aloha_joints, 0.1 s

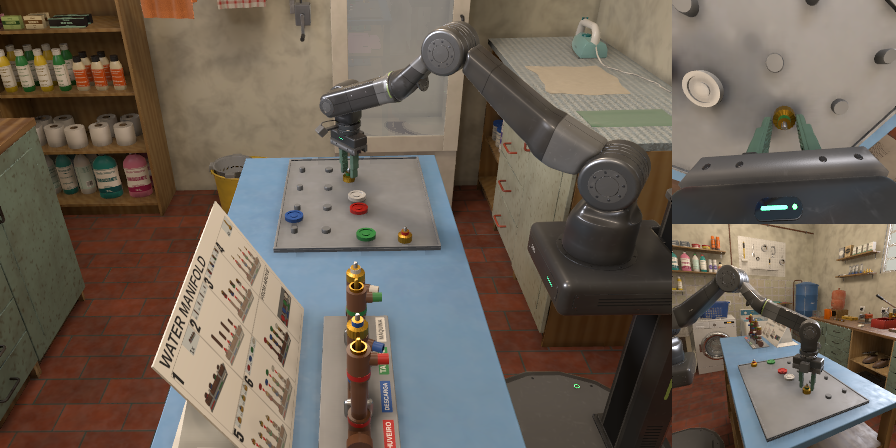R joints 34 68 44 0 68 -71, 602 -442 39, 0 0 -100, 61 -79 0, 34. Torso joints 496. Base. Camera 602 1077 791, 2 -85 -52, -100 -1 -3
[0.589, 1.185, 0.770, -0.004, 1.187, -1.241, 0.31, 0.496, 0.000, 0.000, 0.000]

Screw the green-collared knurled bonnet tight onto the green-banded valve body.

[0.589, 1.187, 0.765, -0.003, 1.191, -1.241, 0.00, 0.496, 0.000, 0.000, -0.001]
